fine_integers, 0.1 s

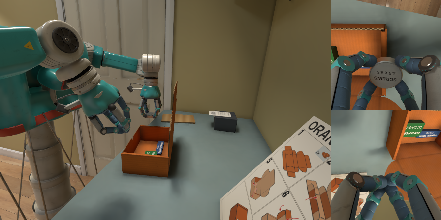R 442 -174 204, 38 37 -85, 48 70 52, 0, tips 0 -6 119, 7 0 123, 0 5 122, -8 0 122. L 424 142 131, -1 0 -100, -76 65 1, 38, tips 0 25 123, 25 0 123, 0 -27 122, -27 0 122. Base. Camera 605 -529 373, -16 94 -30, 98 18 2
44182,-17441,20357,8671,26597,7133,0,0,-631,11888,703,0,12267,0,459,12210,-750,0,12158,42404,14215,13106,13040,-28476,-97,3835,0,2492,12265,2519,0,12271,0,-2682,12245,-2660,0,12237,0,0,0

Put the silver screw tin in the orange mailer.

44186,-17456,20344,8678,26608,7146,0,0,-146,11588,-696,0,11265,0,-937,11209,447,0,11359,42428,9552,12037,12969,-28486,-97,2349,0,1178,11733,642,0,11471,0,-714,11442,-779,0,11448,-1,1,4
